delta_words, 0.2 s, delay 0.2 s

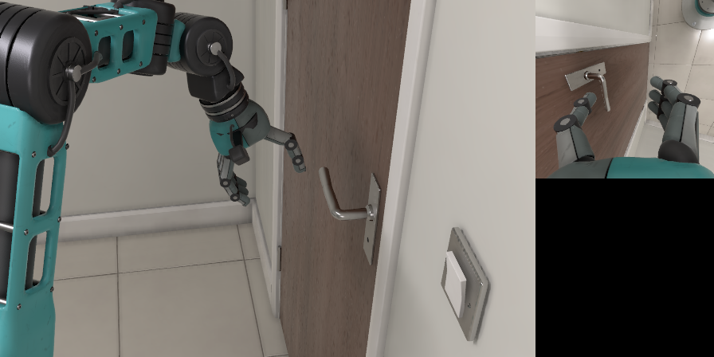R 5 678 874, 40 92 1, -90 40 -15, 71, tips 0 -46 122, 19 39 123, 0 39 123, -19 39 123. Camera 1792, 1 61 79, 100 -1 0

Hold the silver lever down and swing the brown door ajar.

R right 28 down 28 away 38 tipnear 2 ccw 1 tipright 17 close 16t500509500i500492500m500492500r500492500
